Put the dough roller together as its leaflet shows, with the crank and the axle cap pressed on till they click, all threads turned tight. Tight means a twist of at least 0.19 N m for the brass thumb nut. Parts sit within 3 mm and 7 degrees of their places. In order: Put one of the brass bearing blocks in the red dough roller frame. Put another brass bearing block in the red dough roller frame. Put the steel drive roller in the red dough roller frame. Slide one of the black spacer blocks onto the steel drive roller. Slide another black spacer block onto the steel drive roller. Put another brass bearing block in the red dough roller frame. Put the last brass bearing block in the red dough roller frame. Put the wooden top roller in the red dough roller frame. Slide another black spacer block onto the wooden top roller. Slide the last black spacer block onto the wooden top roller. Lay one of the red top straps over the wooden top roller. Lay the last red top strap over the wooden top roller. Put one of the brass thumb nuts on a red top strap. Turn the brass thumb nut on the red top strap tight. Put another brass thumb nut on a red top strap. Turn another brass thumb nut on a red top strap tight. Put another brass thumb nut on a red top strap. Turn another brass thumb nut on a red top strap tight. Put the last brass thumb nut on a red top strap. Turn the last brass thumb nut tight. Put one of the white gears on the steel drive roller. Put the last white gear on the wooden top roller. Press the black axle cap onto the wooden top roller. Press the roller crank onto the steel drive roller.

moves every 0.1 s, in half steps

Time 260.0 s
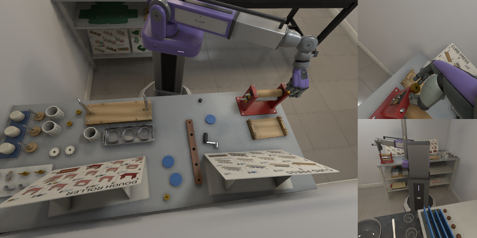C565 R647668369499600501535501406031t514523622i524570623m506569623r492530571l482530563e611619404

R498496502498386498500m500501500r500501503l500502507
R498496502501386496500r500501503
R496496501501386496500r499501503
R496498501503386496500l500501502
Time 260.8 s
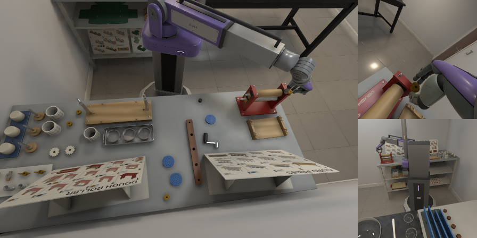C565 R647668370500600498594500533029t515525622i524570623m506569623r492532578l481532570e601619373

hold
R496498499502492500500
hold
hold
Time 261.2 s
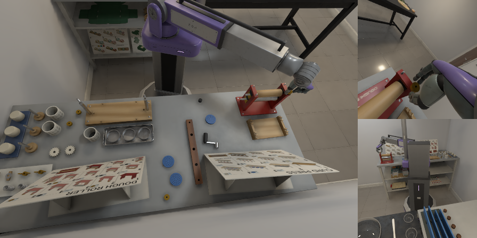C565 R647668370500600499590500544029t515525622i524570623m506569623r492532578l481532570e603619370

R498498502500490500500t500501500i500498500m500498500
R498498502500478500500t500505500i500494500m500495500
R498498502500472500500
R498498502500476500500t500504500i500495500m500495500
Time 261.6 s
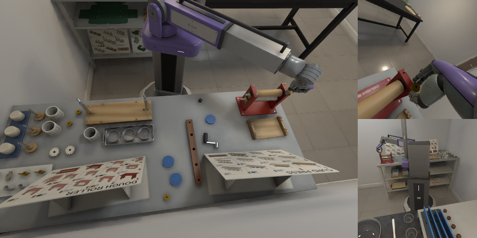C565 R647668370500600499585500553024t515527622i524566623m506566623r492532578l481532570e605619367

R500498500500500500500t500507498i500496499m500498499r500499499l501500499
R500498500500530500500t501517494i499492498m500493497r500499496l502499497
R500498502500562500500t503527488i498487496m500489494l502499496
R502498502500586500500t503530486i498486495m499488494r500499496l502499496
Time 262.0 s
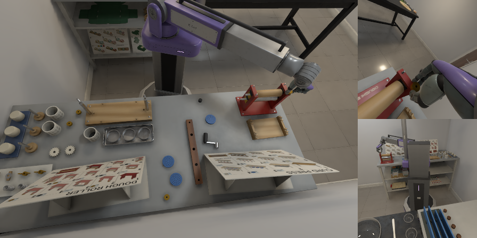C565 R647668370500600499592500540017t515530621i524562623m506562622r492531575l482531568e602619371

R502498500500602498500t504531486i497484495m499487494r500499496l502499496
R502498500500610498500r500499496l501499496
R502498498498614498500m500488495r500499496l501499496
R502498498498616500500t505529487i498486496m500489496r500499496l501500496
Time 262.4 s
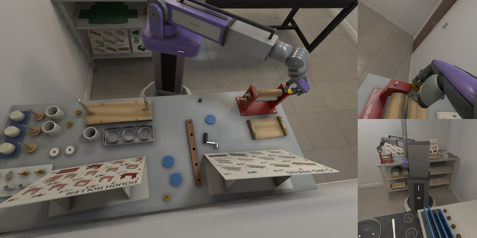C565 R647668370499600501594501465016t514530622i523561622m506561621r492530571l483530562e598619389

R502498498498616500500t504525490i499488497m500492497r500499496
R500498498496616499500t504521492i499490498m500494498r500499496l501500498
R501498496496616499500t503518494i499493498m500495498r500500496l500500498
R501498496498614500500t503513496i499495499m500497499r500500496
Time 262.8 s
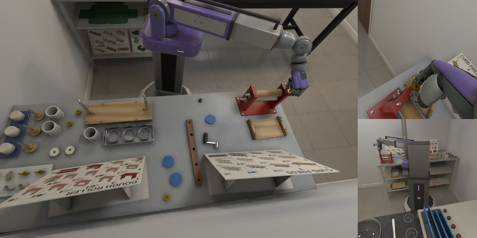C565 R647668370500600501538501408017t514529622i524561623m507562622r492529567l483530558e610619404

R499498496498614500500t503510497i499498499m499498499l500501499
R497498495498616502500t504508498i499500500m499499500r499500497
R497498495498616502500t504509497i500498499l501501501
R497498495500612502500t504515495i500495499m500496499r500501499
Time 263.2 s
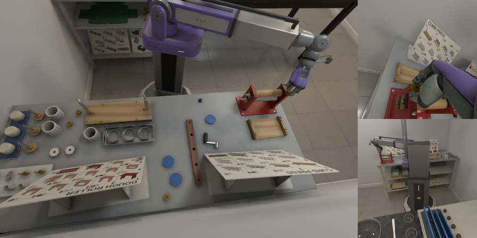C565 R647668369501600500459501409019t515529622i523562623m506563622r492529564l483531557e630619405

R495498495500596502500t503521492i499491498m500492497
R495496495500574502500t503525490i498489497m500489495
R496496497500540502500i498490497
R496496497t503523491m500490496r499500498l501500500
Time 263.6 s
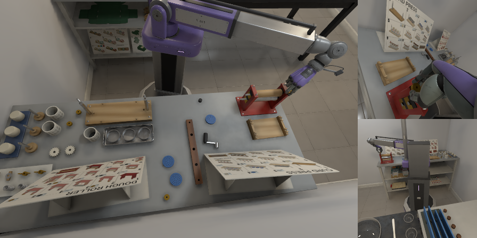C565 R647668369501600500419500441016t515530622i523559622m506562622r492529565l483531557e643619398

Rt503521493i499493498m500491497
hold
Rt503520493i499494498
R496498497500498500500t501510497i499497499m500496498r500500499l500500501
R496498499500492500500t500500499i499500500m500500499r500500501l500500501
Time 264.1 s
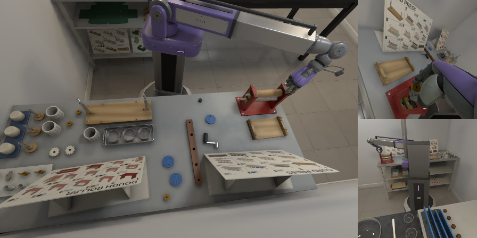C565 R646668369500600500419500442017t515529622i524560622m507562623r492529564l483531557e643619398

R496496499500476500500t500499500i500501500m500501500r500500501l501500500
R498496500500456500500r500500499l501500500
R498498502500430500500t500501500i500501500m500501500r500500499
R500498502498406500500t499500499i500501500m500502500
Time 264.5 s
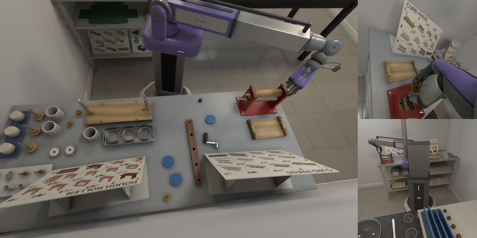C565 R647668369500600500440500420021t517527622i523561622m507563622r492529565l483531557e636619402

R500498502498390498500t498497499i500504500m500505500
R498498502500386498500t499496499i500504500
R498498502500386498500t500498500i500504500m500503500r500500503l500500503
R500498502498386498500t500501500i500503500r499501505l500500505
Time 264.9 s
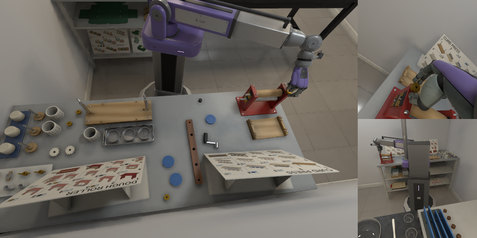C565 R647668369499600501515501401029t515524621i523566622m507568622r492529566l483531557e616619406

R498498502498386498500i500503500m500501500r499501505l500501509
R498498502500386498500l500500505
R498496502501386496500i500502501r500501503
R498496500501384496500r500501503l500500505
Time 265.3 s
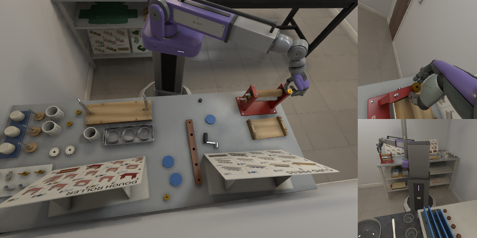C565 R647668370498600500583501444029t515525621i523569623m507569622r491530572l482531564e600619395

R496496499501386496500r500501503
R496496499502384498500r500501503
R498496500502394498500r500500502l500501502
R498496500502414498500r500500502l500501502
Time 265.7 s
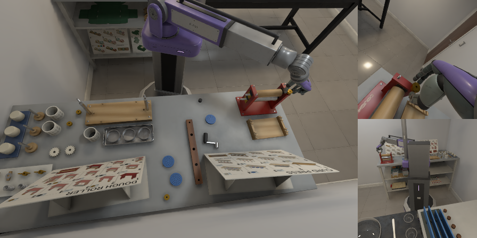C565 R647668370499600498598501520029t515525621i523570623m507569622r492532576l482531568e600619377

R498498502502444498500l500501502
R498498502502474498500l500501502
R498498500
R496498499502500500500
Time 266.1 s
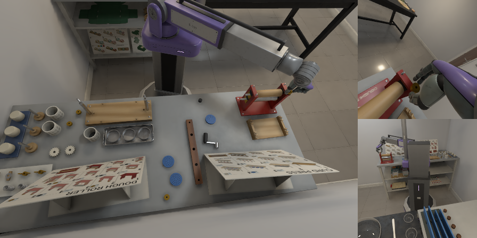C565 R647668370501600499590500544029t515525621i523570623m507569623r492532578l482532570e603619371

hold
R498498500500498500500i500495500m500499501
R498498500500488500500t500504500i500493499m500496500
R498498502500478500500m500495500
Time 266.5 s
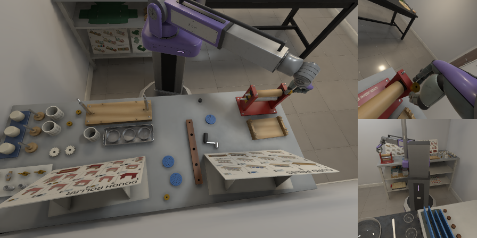C565 R647668370500600499588500547026t515526621i523565623m507568623r492532578l482532570e603619369

R498498502500472500500i500497500m500495500
R498498500500476500500t500499500i500500501m500499500
R498498500500500500500t500507498i500498499m500498498r500499499l501500499
R498498500502532500500t501517495i499493498m499493497r500499496l501499497
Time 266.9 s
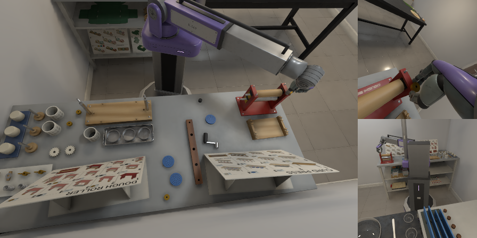C565 R647668370501600499581500559021t516528622i524563623m507564623r492532578l482532570e605619367

R498498502500564500500t501517495i499493498m499492497l502499496
R500498500500586500500t502518494i499492498m499491497r500499496l502499496
R500498500500602500500t503521492i498490497m500490496r500499496l502500496
R500498500498610500500t503524490i498489497m500488495r500499496l501499496
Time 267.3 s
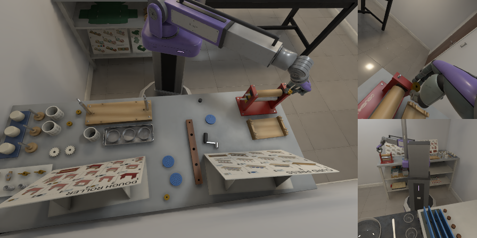C565 R647668370499600500599500514017t515530621i524561622m506563622r492530574l483531565e598619379

R500498498498612500500t503526488i498487496m500487494r500499496l501499496
R500496498498614498500t504527487m499486493r500499496l501499496
R500496498498616498500m499486494r500499496
R498498498496614499500t503526488m499487494r500499496
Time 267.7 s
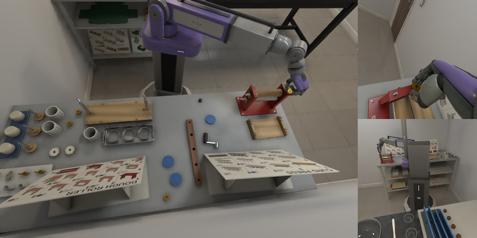C565 R647668370500600501572501430016t516531621i524561622m506563622r492529569l484530560e602619398

R498496498498614502500t503525489i498488496r500499496l500501499
R499496496498616502500t502523490i498489497m499488495r500500496l500501499
R497496495498616502500t502522491i498490497m499489496l500501499
R497496495498614502500t502519492i498492497m499491496r500500497l500501499
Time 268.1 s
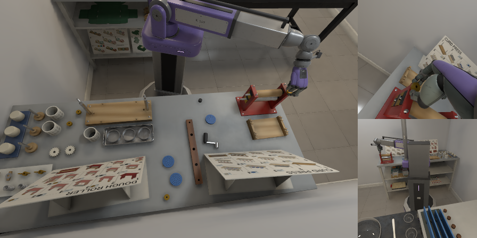C565 R647668370501600501499501400016t515531621i524561622m507563622r492528566l483531557e619619407

R497496495500614502500t502519493i498492498
R494496497500612502500t502519493i499493498m499492497r500501498
R494496497500596502500t503521491i499491497m499491496
R494496497502572502500m500491496
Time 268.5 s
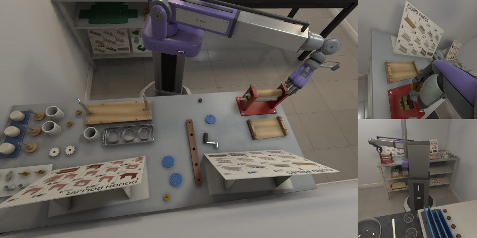C565 R646668369502600499430501428016t515530621i524561622m506563622r492529564l483531556e638619401

R494496497502542502500t503525490i498488497m500487495
Rt503529487i497487496m500486494
Rt504530486i497486496m499485494
R496496499t503528488i498488497m499487495
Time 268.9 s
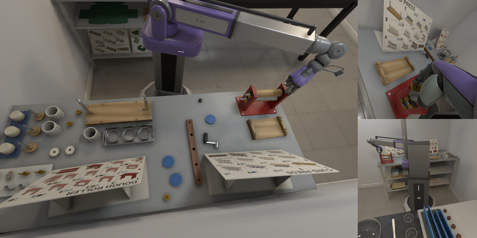C565 R646668369501600499418500442016t515530621i523560622m506562622r492529564l483531556e642619398

Rt503526489i499489497m499489495
R496496499500496502500t501514496i499495499m500494498
R496496501500490502500t500501500i499501500m501500500r500499500
R498496502500476500500t500500499m500501500r500499500
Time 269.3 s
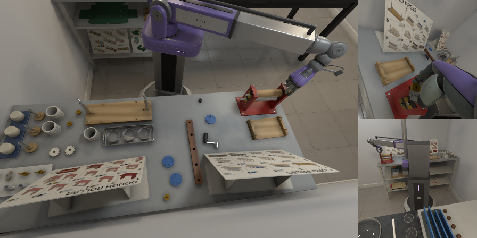C565 R646668369500600499420500440018t516528622i523560622m506562622r492529564l483531556e642619399

R498498500500456500500i500501500r500501500
R498498500500430500500t499500499m500501499r500501500
R498498502500406500500t499500500i500502500m500502500
R498498502500390500500t499497500i500505500m500504500
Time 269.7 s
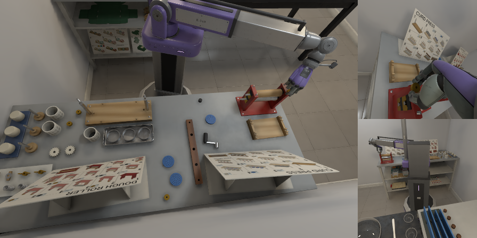C565 R646668369500600500455500411022t516526621i523562623m506564622r493529565l483531556e631619405

R498498502500386500500t499497500i500505499
R500498502500384500500t499498500m500503500
R500498502498384498500t499500500i500502500m500502500r499499505l499501504
R498498502498384498500i500502501m500502501r499499506l499500505
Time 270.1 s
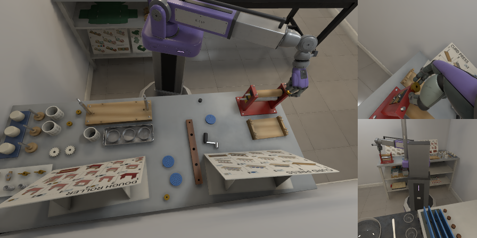C565 R647668370499600500535501406028t515524621i523567622m506568622r492529566l483531558e611619405

R496496501500384498500t500501501i501502501r499502509l500500509
R496496499500384498500m500501500r499502508l500501507
R496496499501384496500m500501500r500502505l500501505
R498498500503386496500r500501503
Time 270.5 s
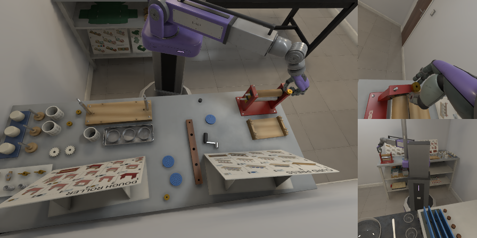C565 R647668370499600499592501462029t515525622i524569623m506569623r491531576l482532566e598619391

R498498500502386498500l500500504
R498496500502396498500
R498496500502414498500r500500501l500500502
R496496499502442498500l500500502
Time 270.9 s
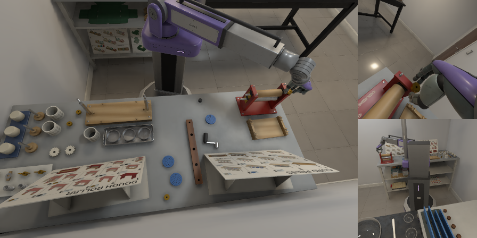C565 R647668370500600499594501533029t515525622i524569623m506570623r491531578l482532570e601619373

R496498499502472498500
R498498500
hold
hold
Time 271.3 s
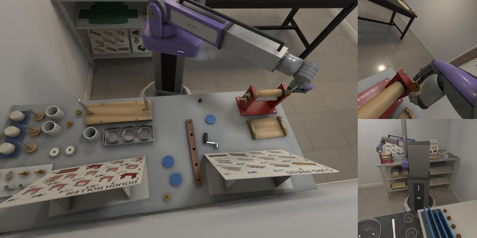C565 R646668370501600500590500544029t515525622i524569623m506570623r491531579l482532571e603619370

R498498500500488500500t500503500i500497500m500498500
R498498500500478500500t500506500i500494500m500495500
R498498500500472500500t500506500i500494500m500495500
R498498502500476500500t500502500i500497500m500498500
